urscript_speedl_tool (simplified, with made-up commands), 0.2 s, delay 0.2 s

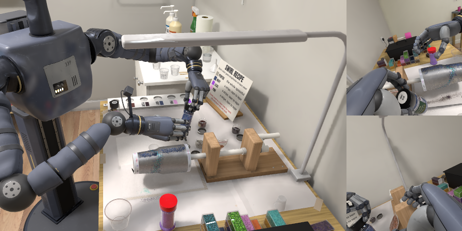R 30 570 806, 51 48 71, 85 -21 -48, 61, tips 15 9 125, 21 84 125, 4 85 125, -13 85 122, -28 87 109. L 84 594 955, -23 93 -30, -45 18 88, 35, tips 14 -21 124, 24 -69 125, 6 -71 126, -10 -43 56, -22 -41 51. Base. Camera 811, 2 56 83, 100 -3 0

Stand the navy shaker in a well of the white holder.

right: speedl(in_tool([0.000, 0.000, 0.000, 0.00, 0.00, 0.00]), a=5)
right: rq_move(94)
right: set_thumb([0.000, 0.000, 0.000])
right: set_index([0.000, 0.000, 0.000])
right: set_middle([0.000, 0.000, 0.000])
right: set_ring([0.000, 0.000, 0.000])
right: set_little([0.000, 0.000, 0.000])
left: speedl(in_tool([-0.002, 0.004, 0.002, 0.00, 0.00, 0.00]), a=5)
left: rq_move(203)
left: set_thumb([-0.004, 0.029, 0.015])
left: set_index([0.000, -0.014, 0.003])
left: set_middle([0.001, -0.012, 0.003])
left: set_ring([0.000, 0.000, 0.000])
left: set_little([0.000, 0.000, 0.000])
set_base([0.000, 0.000, 0.00])
